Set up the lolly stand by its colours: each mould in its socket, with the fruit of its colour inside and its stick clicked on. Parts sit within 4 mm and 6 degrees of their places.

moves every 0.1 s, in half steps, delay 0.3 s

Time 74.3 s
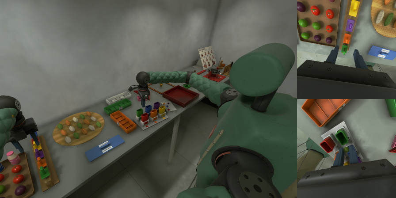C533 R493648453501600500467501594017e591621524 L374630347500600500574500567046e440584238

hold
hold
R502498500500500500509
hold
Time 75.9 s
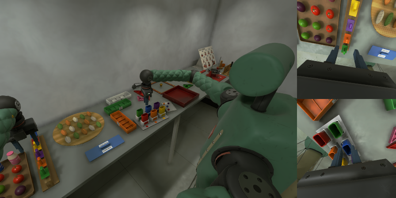C533 R504646463500600500467500594026e610616527 L375630347500600500574500567046e440583238

R592516581
R590522580
R590530580
R582546572
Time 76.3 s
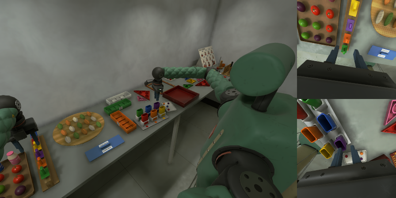C533 R527649484500600499467501594026e649606525 L375630347500600500574500567046e440584238

R573562564
R553566545
R528556523502500500500
R510536509
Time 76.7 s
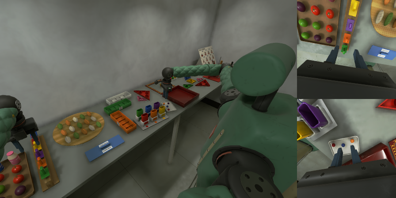C533 R546658501500600499467501594026e673596518 L375630347500600500574500567046e440584239

hold
hold
R501496496
hold
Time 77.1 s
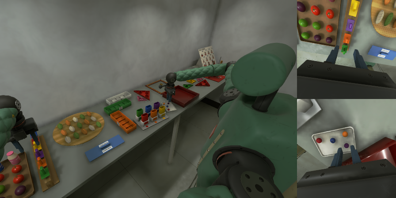C533 R551669506500600500467500594026e676594517 L375630347500600500574500567046e440584239

hold
hold
hold
R501496496
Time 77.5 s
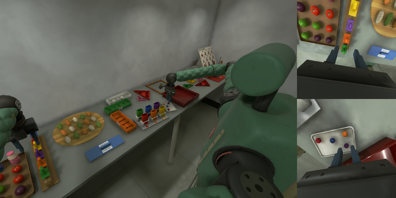C533 R551669506500600500467500594026e676594517 L375630348500600500574500567046e440584239

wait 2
R500498498
R500512498
R500524498
R500526498
R501520496
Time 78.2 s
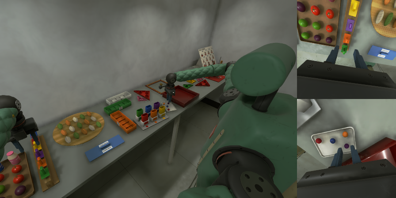C533 R551670505500600500467500594026e676594517 L375630347500600500574500567046e440584239

R501510496
hold
hold
R502496499
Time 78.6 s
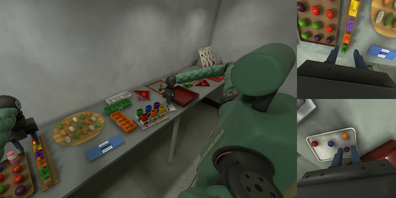C533 R551675505500600500467500594026e675595517 L375630348500600500574500567046e440584239

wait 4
R502496499
hold
hold
hold
R500496498500500500497
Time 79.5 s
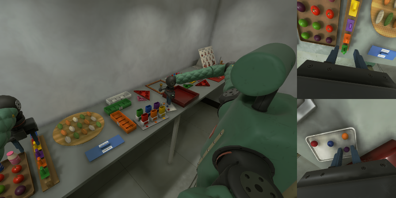C533 R552675505500600500467500594026e675595517 L375630347500600500574500567046e440584239

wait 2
R500496498500500500497
hold
R500498498500500500497
hold
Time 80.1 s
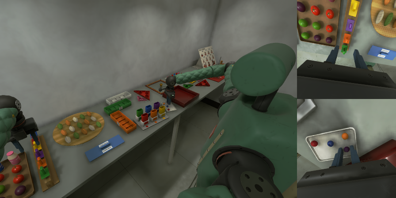C533 R551675505500600500467500594023e675595517 L375630347500600500574500567046e440584239

hold
R500484498500500500497
R501460496
R493432486502500500496
